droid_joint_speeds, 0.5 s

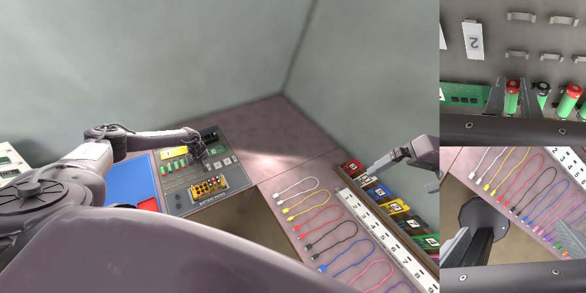R joints -19 129 25 116 -73 33 137, 417 -325 1256, 0 0 -100, 0 -100 0, 110. L joints 50 41 -87 70 -49 -33 -27, 505 297 826, 19 18 -97, -69 72 0, 17. Torso joints 908. Base. Head 20 54. Camera 124 25 1609, 54 20 -81, 34 -94 0

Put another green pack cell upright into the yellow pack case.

[0.01, -0.01, 0.00, 0.01, 0.00, 0.00, 0.00, 0.00, -0.04, 0.35, 0.22, 0.51, -0.10, 0.05, 0.38, 0.91, 0.000, 0.000, 0.000, 0.000, 0.00, 0.00]
